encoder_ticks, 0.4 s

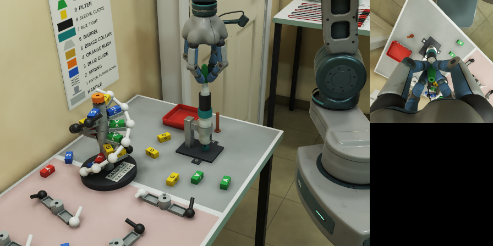R joints 99 -76 0 104 0 76 -65, 334 -289 243, 0 0 -100, 74 68 0, 13, tips 0 -15 157, 17 0 156, 0 17 157, -16 0 157. Torso joints 547. Base. Camera 563 723 727, -14 -84 -52, -98 19 -3
3170,1183,2051,3233,2047,2907,1306,13,0,-15,157,17,0,156,0,17,157,-16,0,157,547,0,0,2048

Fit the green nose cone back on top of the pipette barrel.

3173,1180,2056,3251,2047,2885,1307,0,0,1,149,-7,0,143,-2,-10,141,10,0,142,547,0,0,2048
